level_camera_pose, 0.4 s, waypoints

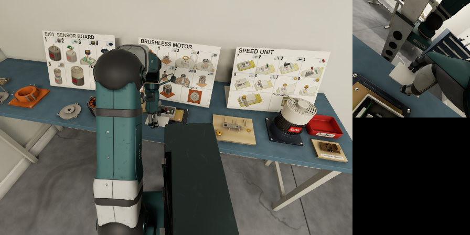R -84 570 501, 9 100 -2, -18 0 -98, 51, tips 16 14 124, 23 80 126, 7 80 125. Base. Head -92 48. Camera 641, 0 74 67, 100 0 0
R479642375509600498482500402051t500500500i500500500m500500500 B500500500 E500500

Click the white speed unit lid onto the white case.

R481652373509600498480500402036t500518497i500492499m500491498 E501500
